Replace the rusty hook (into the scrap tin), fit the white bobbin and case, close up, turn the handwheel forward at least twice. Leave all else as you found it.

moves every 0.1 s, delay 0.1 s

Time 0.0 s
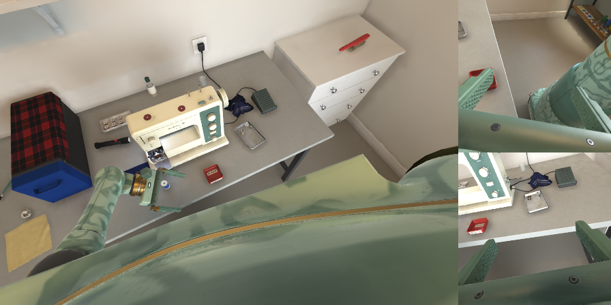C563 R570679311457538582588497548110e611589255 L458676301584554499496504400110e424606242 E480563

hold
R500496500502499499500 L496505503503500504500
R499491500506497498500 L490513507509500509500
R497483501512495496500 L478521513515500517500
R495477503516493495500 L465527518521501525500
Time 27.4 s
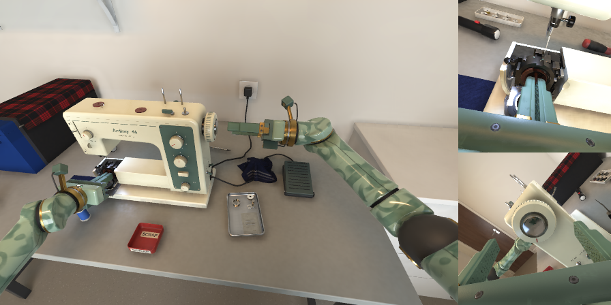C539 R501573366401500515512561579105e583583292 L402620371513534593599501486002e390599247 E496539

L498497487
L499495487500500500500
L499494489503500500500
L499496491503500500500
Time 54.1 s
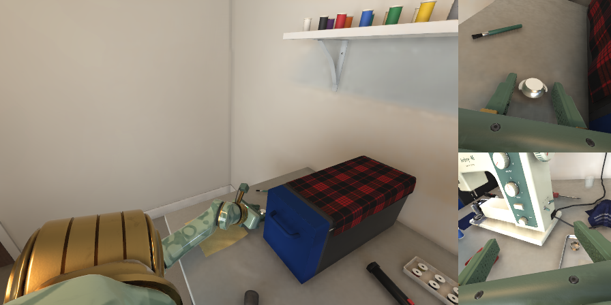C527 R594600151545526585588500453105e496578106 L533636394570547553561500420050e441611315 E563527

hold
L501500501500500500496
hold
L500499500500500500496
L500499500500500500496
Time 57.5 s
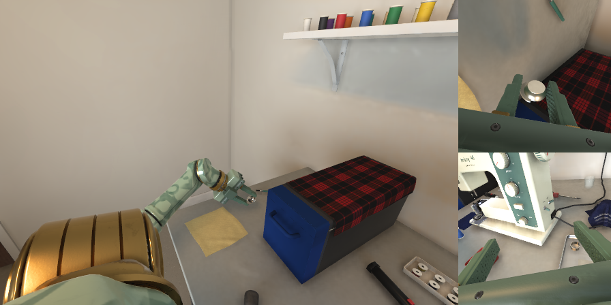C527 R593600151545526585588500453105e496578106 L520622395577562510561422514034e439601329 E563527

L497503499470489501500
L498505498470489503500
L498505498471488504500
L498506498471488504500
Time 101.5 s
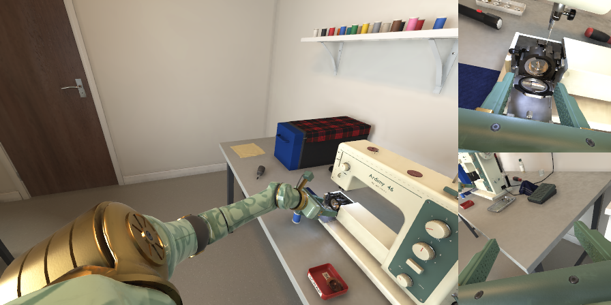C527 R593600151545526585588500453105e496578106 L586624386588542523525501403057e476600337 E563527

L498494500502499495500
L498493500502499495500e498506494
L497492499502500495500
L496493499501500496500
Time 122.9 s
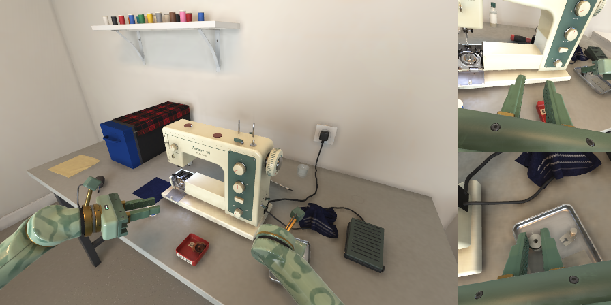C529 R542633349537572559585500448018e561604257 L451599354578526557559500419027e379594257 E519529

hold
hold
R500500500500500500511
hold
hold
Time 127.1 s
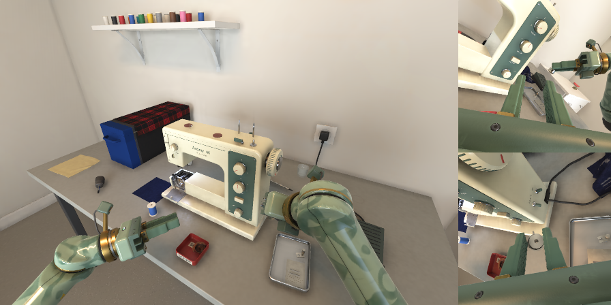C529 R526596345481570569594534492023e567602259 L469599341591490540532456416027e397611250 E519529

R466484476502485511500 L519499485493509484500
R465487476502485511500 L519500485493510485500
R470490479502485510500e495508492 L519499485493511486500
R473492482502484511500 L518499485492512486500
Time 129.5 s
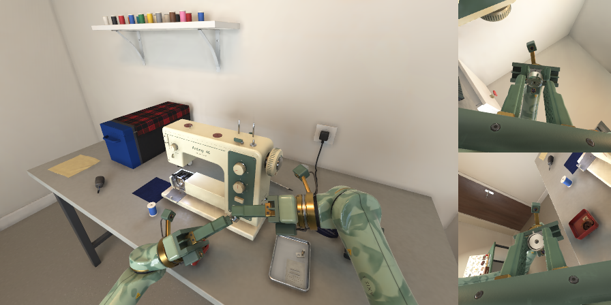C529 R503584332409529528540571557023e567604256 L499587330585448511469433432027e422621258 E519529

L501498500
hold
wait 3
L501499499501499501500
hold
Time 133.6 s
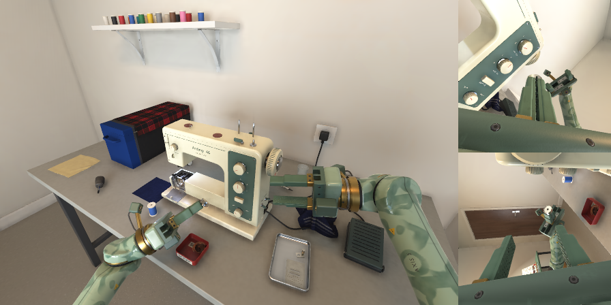C529 R524576340406517529522596514058e580597259 L481593349583459538512446417001e418620258 E519529

R508499509484505509500 L475508522505486509500
R508499510484505509505 L475508523505486509500
R507499510484504509500 L475507523505486508500
R507499509484504509505 L475507523505486509500
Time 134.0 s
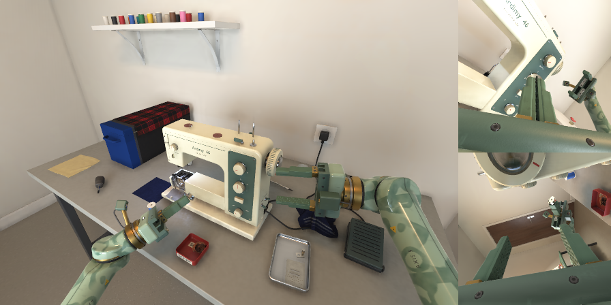C529 R527576344406512532509599491069e581596260 L470596359579466552535455418001e416619258 E519529

R508499509484505509500 L474507522505486509500
R508499510484505509505 L474508522505486510500
R508499510484504509500 L474509522504486510500
R508499510484504509505 L475508522504487510500
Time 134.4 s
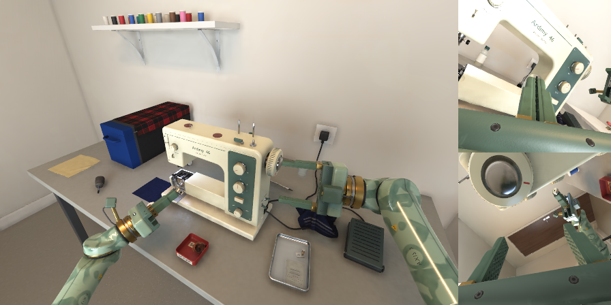C529 R531575349407507535494594468079e581594260 L460600368571472564556467424001e416619260 E519529

R509500510484505509500 L474507522504487510500
R509500510484505509506 L474507522504487511500
R508499509485504509500 L474508522503487511500e503499508
R508499510485504509505 L476508522502488511500
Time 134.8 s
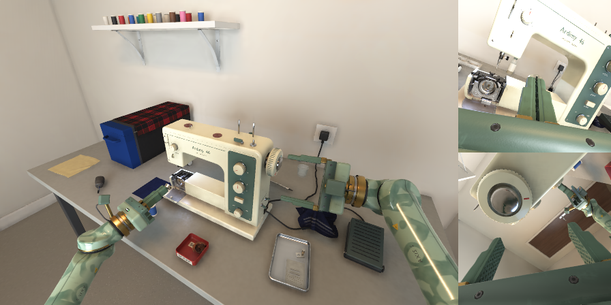C529 R534576353408503540480583448090e582593261 L449603378562478575573481434001e415618263 E519529

R508500510484504509500 L483512523498490511500
R508500510484505509505 L491514524493494511500
R508500510484505508500 L499516523489497511500
R509499510484504509505 L504516521486499510500
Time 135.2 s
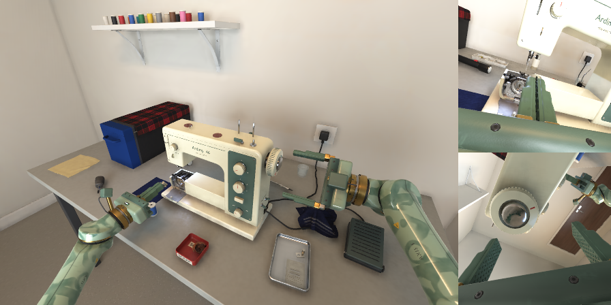C529 R538576357411500545466565433100e583592262 L443609388555491583582491444001e414616269 E519529

R509499510484504509500 L507516518486499508500
R508500510484505509505 L507515515487499507500
R508500509485505508500 L507515512489500507500
R507500508487504508500 L505513510490500506500
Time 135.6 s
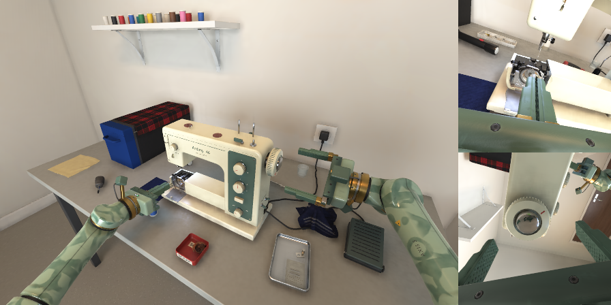C529 R541576361414500551454543422110e584590263 L446615395554513583584490447001e405608277 E519529

R505500505492502505500 L503508506494500504500
hold
L500500500499500500500
hold
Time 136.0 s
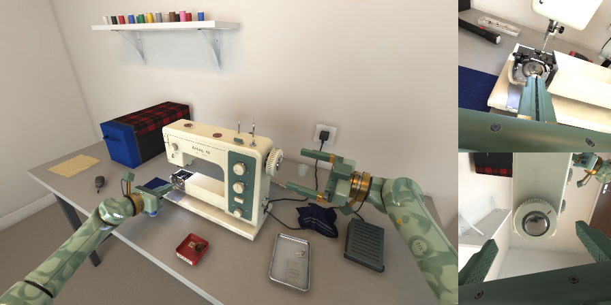C529 R543576363415500553450533420110e584589263 L447618398554522582584491447001e403604281 E519529

hold
L504501504498501501500
L506502509496501502500
L507503512494501503500
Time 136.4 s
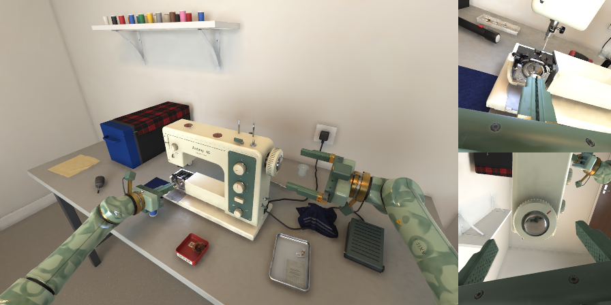C529 R543576363415500553450533420110e584589263 L449619399554524581584490447001e404604283 E519529

L506503511494501503500
L505502509
L504501506
L504500505
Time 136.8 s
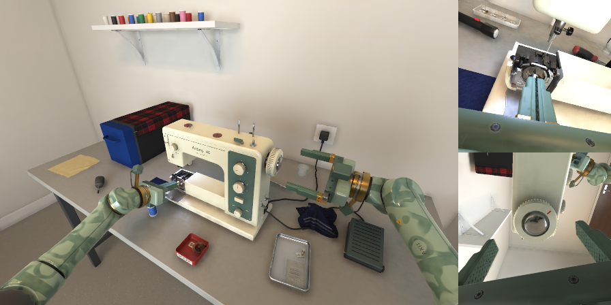C529 R543576363415500553450533420110e584589263 L451620403554530579584489447001e406600289 E519529

L503500504
L502499503
L501500503
L502500503
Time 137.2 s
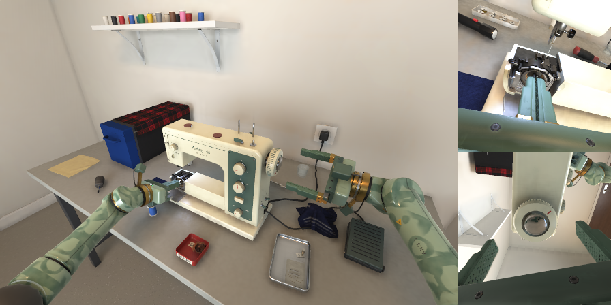C529 R543576363415500553450533420110e584589263 L452620405554530579584489447001e407600291 E519529

L502499502
L501499501
hold
hold
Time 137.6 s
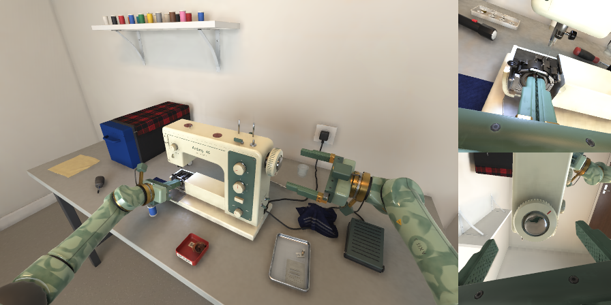C529 R543576363415500553450533420110e584589263 L453620406554530579584489447001e409600292 E519529

hold
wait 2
L499499499
hold
hold
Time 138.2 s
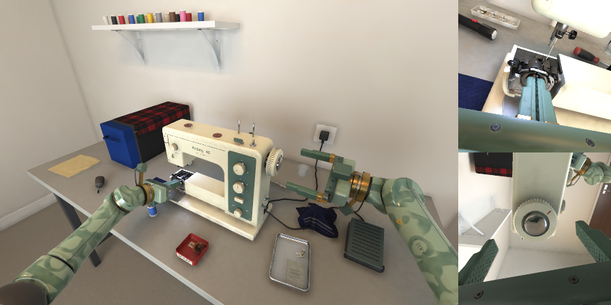C529 R543576363415500553450533420110e584589263 L453620406554530579584489447001e409600292 E519529

hold
L501498500500499501500
L501498501
L501499502
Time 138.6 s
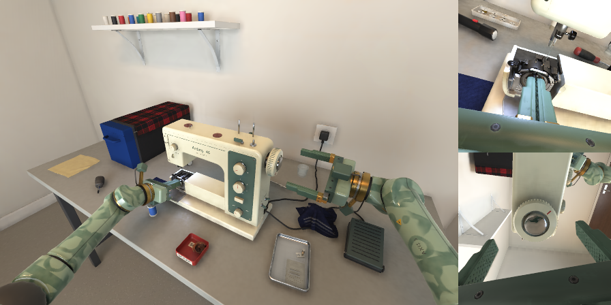C529 R543576363415500553450533420110e584589263 L453620406553531579584490447001e408600292 E519529

L501500501500500501500
hold
L500498500
hold
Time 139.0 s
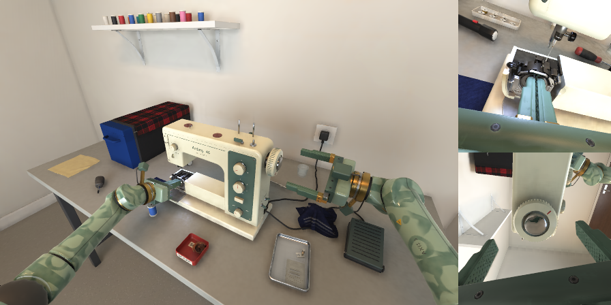C529 R543576363415500553450533420110e584589263 L453620407553531579585491447001e409599292 E519529

L501498500
L501499500
hold
L501500500
L501500501
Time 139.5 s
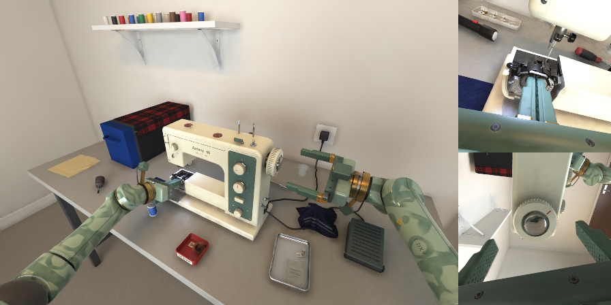C529 R543576363415500553450533420110e584589263 L453620407553532579585491447001e409599293 E519529

hold
hold
L501499501
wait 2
L500499500
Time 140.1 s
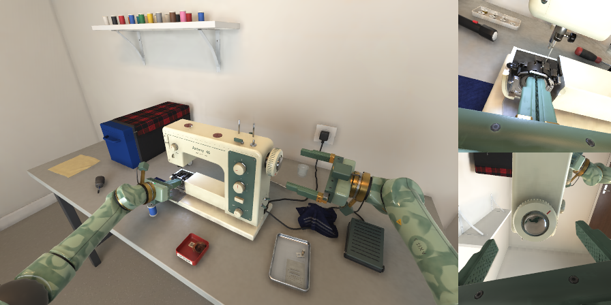C529 R543576363415500553450533420110e584589263 L453620407553531579585491447001e409599293 E519529

L499499498
L499499497
L498499497
hold
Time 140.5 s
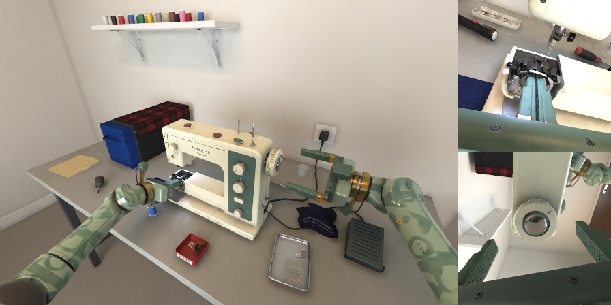C529 R543576363415500553450533420110e584589263 L453620406553531579585491447001e408599292 E519529

hold
hold
L500500499500500499500
hold
hold
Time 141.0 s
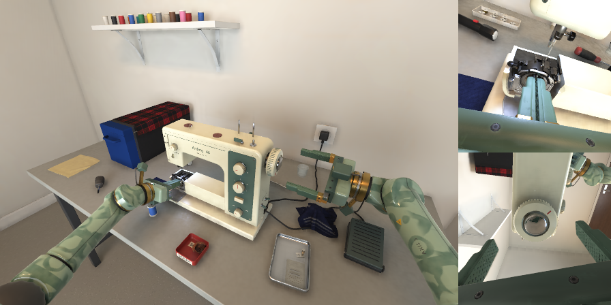C529 R543576363415500553450533420110e584589263 L453620406553531579584490447001e408599292 E519529

L501500501
hold
L501501501
L500500501
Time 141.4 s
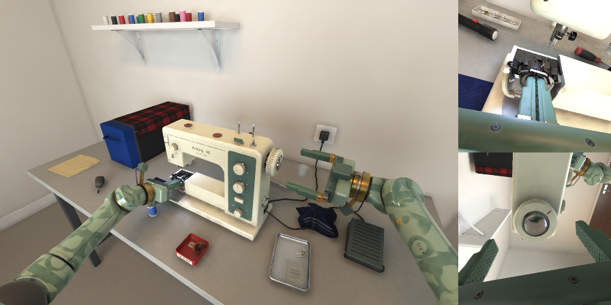C529 R543576363415500553450533420110e584589263 L453620406553531579584490447001e409599292 E519529

hold
L500498500
hold
L501499499
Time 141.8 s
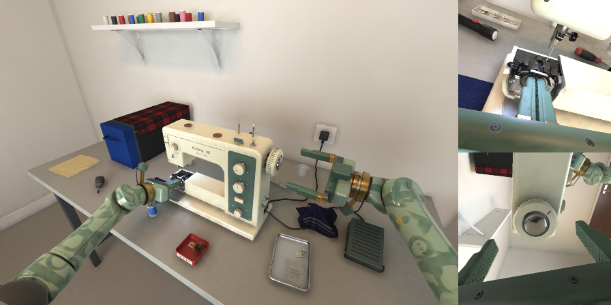C529 R543576363415500553450533420110e584589263 L453620407553531579584490447001e409599292 E519529

L502500499
L501500500
L500500501
hold
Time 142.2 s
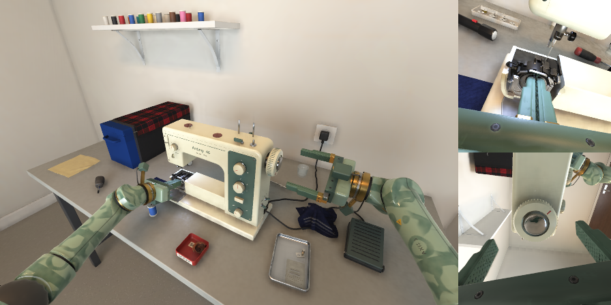C529 R543576363415500553450533420110e584589263 L453620407553531579584490447001e409599292 E519529

hold
L500499500
hold
hold
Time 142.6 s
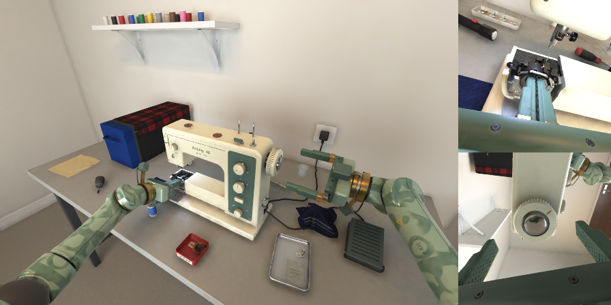C529 R543576363415500553450533420110e584589263 L453620407553531579584490447001e409599293 E519529

hold
L500499500500500500510
L500499500500500500506
hold
L499499498
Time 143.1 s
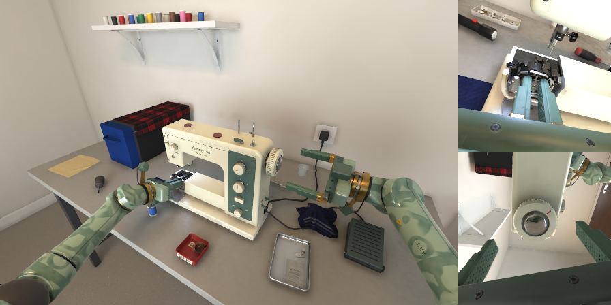C529 R543576363415500553450533420110e584589263 L453620407553531579584490447005e409599293 E519529

L498499496
L497499494
L497500494500500501504
L497503496499500508500
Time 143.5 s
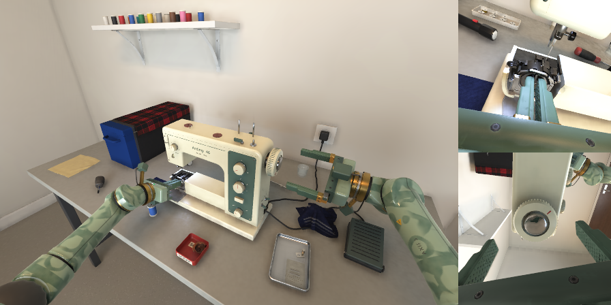C529 R543576363415500553450533420110e584589263 L453620406553531579584490447004e408600292 E519529

L498506499498501514500
L499506501499501511500
L501504501
L502503501500500501500
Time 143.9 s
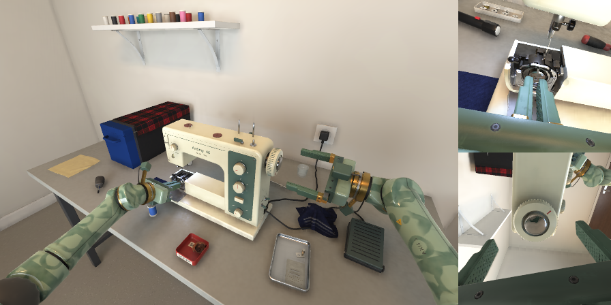C529 R543576363415500553450533420110e584589263 L452622406549539578585501447007e406597292 E519529

L502500503
L502499503
L502499503
L502500503
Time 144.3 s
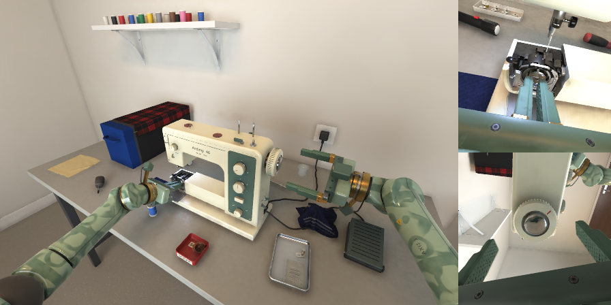C529 R543576363415500553450533420110e584589263 L453623407548539578585501447007e407597293 E519529

L503501504
L503501504
L504502505
hold
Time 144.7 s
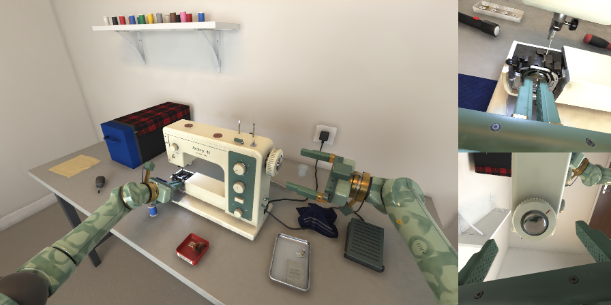C529 R543576363415500553450533420110e585589264 L453623408549539578585501447007e409597295 E519529

hold
hold
L501502501
L499501498
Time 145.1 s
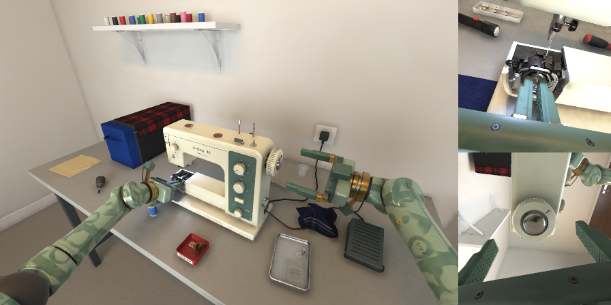C529 R543576363415500553450533420110e585589264 L454623408549539578585501447007e409597295 E519529

L498500495
L496499493
L493497489499500500500e492503491
L491495486499500501500
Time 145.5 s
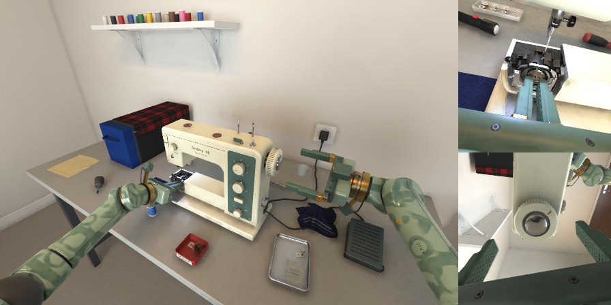C529 R543576363415500553450533420110e584589263 L452623406548539578585501447007e406598293 E519529

L492495485499500501500
L492495486
L495497491499500500500
L498499496
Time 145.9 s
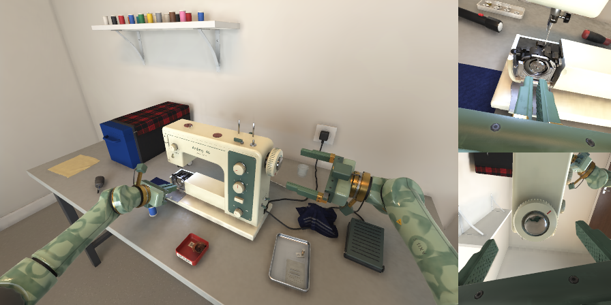C529 R543576363415500553450533420110e584589263 L449621400548541578585501447007e401598288 E519529

hold
hold
L499499494494500504500
L498498489488500507500
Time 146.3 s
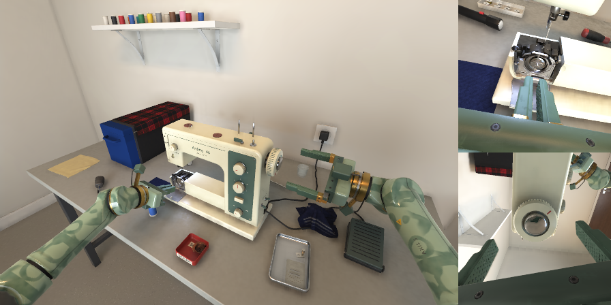C529 R543576363415500553450533420110e584589263 L448622399548542577585501447007e401598287 E519529

L497498486485500509500
L497500485484500510500
L496504485483500510500
L496509486483500510500
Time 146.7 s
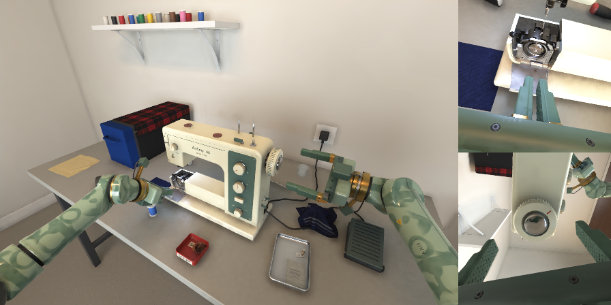C529 R543576363415500553450533420110e584589263 L447621394540563566585501447007e396592290 E519529

L495518487486500508500
L495525490489500506500
L498524496494501504500
L501517501
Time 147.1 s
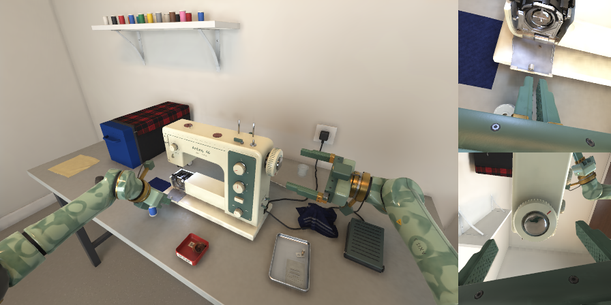C529 R543576363415500553450533420110e584589263 L445630389533578553585500447007e396588294 E519529

L503509505500500500500
L504504505
L504501505
L503498504
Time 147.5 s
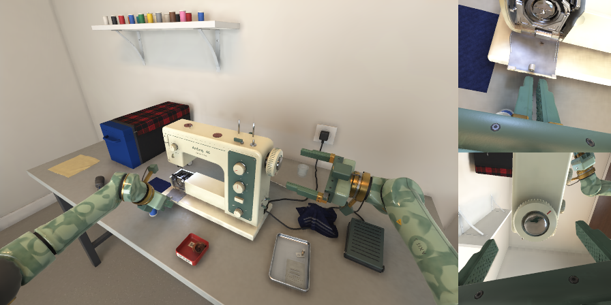C529 R543576363415500553450533420110e584589263 L447634391533579552585500447007e399589296 E519529

L501494502502500499500
L501489500504500498500
L501486502507500496500
L502483504509500494500
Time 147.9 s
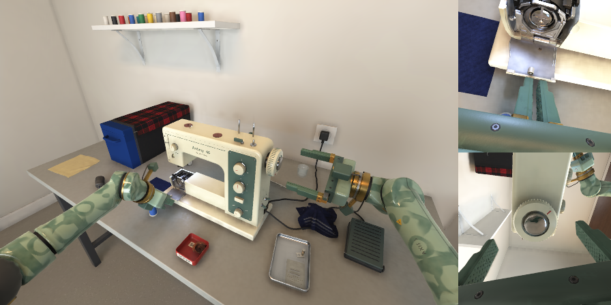C529 R543576363415500553450533420110e584589263 L447631392534576555585501447007e400589296 E519529

L504484506511500493500
L505484508512500493500
L506487508510500494500
L506488509508500495500
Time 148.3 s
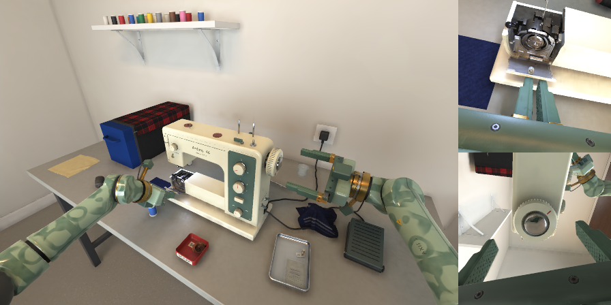C529 R543576363415500553450533420110e584589263 L449624395541564566585501447007e398591292 E519529

L507491509506500497500
L507492510505500497500
L506494510504500497500
L505495508504500498500
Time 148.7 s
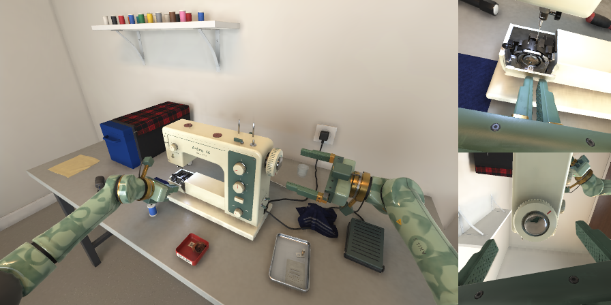C529 R543576363415500553450533420110e584589263 L452621399544556570585501447007e400593292 E519529

L504496506
L503497504501500499500
L503498504
L503499504
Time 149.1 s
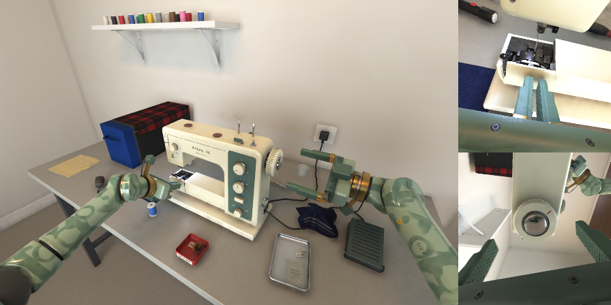C529 R543576363415500553450533420110e584589263 L453620402545553572585500447007e403594294 E519529

hold
hold
hold
L493495488500500500505
L485490476500500500538e477500480
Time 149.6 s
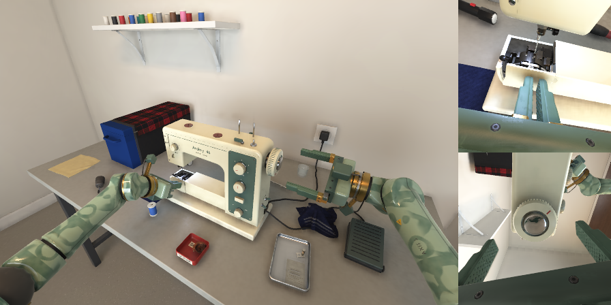C529 R543576363415500553450533420110e585589263 L454620402545553572585500447007e404594295 E519529

L484490474
L489492481500500501536
R500500500 L493496489
L493496491499499501515
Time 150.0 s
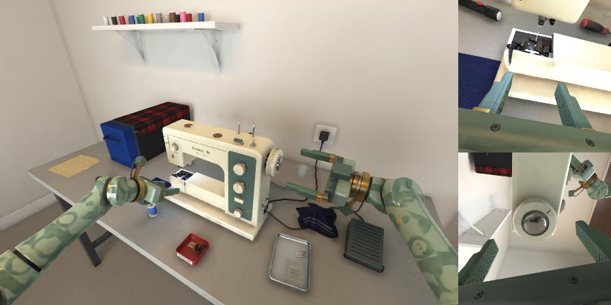C529 R543576363415500553450533420110e585589263 L448617394544553572585501447075e395593288 E519529

L487492484498497501500
L479487474497495502500
L472482466497494503500
L469481461496493503500
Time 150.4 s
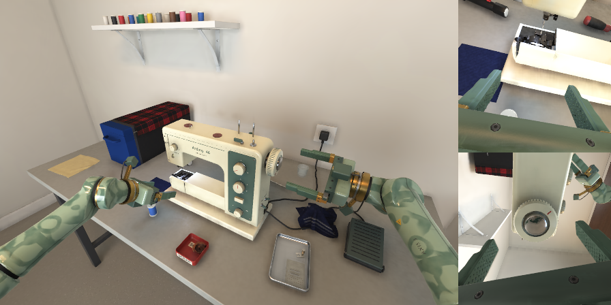C529 R543576363415500553450533420110e584589263 L443614387540556572587501451090e388591282 E519529

L468480459495491502500
L468480459494490501500e472477467
L472482464495491501500
L477486471496493500500
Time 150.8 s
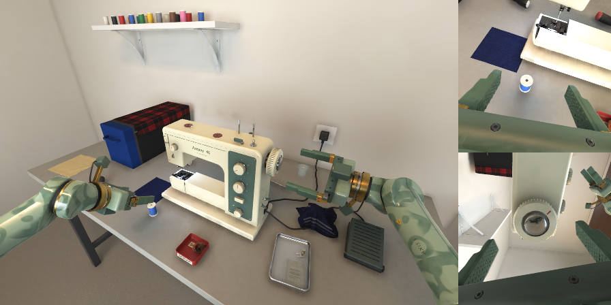C529 R543576363415500553450533420110e584589263 L429606371530561573592501462090e375581270 E519529

L486492483
hold
hold
hold
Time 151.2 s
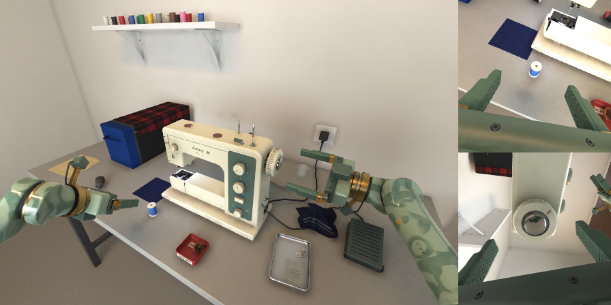C529 R543576363415500553450533420110e584589263 L423602363525564573594500467090e372579263 E519529

R492499504500500500494
R483499509500500500488 L500499499
R478500512
R479500512500500500494
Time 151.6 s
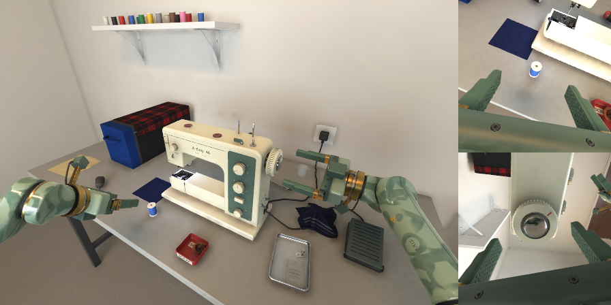C529 R540576365415500553450533420098e582588265 L423602363525564572594500467090e371579263 E519529

R480500511
R482500510497500501500
R489499506482501510500
R496499502467501520500
